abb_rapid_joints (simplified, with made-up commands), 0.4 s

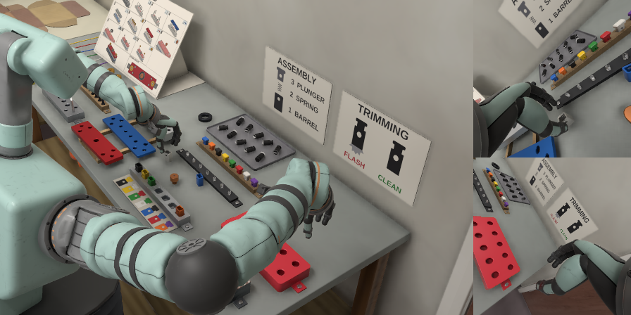R joints 65 125 -54 119 123 -50 22, 452 -425 193, 0 0 -100, 99 17 0, 37, tips 13 14 105, 18 65 105, 3 64 106. L joints 98 61 -88 117 75 -85 118, 546 135 51, 0 0 -100, -100 -8 0, 35, tips 13 -16 105, 18 -63 105, 3 -63 106. Torso joints 161. Base. Camera -229 -843 934, 59 55 -60, 69 -72 3
T_ROB_R: MoveAbsJ [64.8,125.1,-53.8,118.9,122.8,-49.5,21.7], v10, fine, tool0;
T_ROB_R: g_MoveTo 37.5;
T_ROB_R: Set_thumb [12.9,14.5,104.8];
T_ROB_R: Set_index [18.2,64.8,105.3];
T_ROB_R: Set_middle [3.3,64.3,105.6];
T_ROB_L: MoveAbsJ [97.7,60.6,-88.5,116.6,75.0,-84.5,117.6], v10, fine, tool0;
T_ROB_L: g_MoveTo 35.0;
T_ROB_L: Set_thumb [12.8,-15.6,104.9];
T_ROB_L: Set_index [17.5,-63.3,105.4];
T_ROB_L: Set_middle [3.3,-63.2,105.9];
Set_torso [160.8];
Set_base [0.0,0.0,0.0];

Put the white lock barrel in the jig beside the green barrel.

T_ROB_R: Set_thumb [13.0,14.2,104.8];
T_ROB_R: Set_index [18.1,64.7,106.0];
T_ROB_R: Set_middle [3.3,64.4,105.6];
T_ROB_L: MoveAbsJ [96.0,59.5,-89.0,115.9,72.9,-84.4,118.9], v40, fine, tool0;
T_ROB_L: g_MoveTo 22.1;
T_ROB_L: Set_thumb [12.8,-22.6,104.9];
T_ROB_L: Set_index [17.5,-58.3,105.4];
T_ROB_L: Set_middle [3.3,-57.2,105.9];
Set_base [0.1,0.1,0.0];
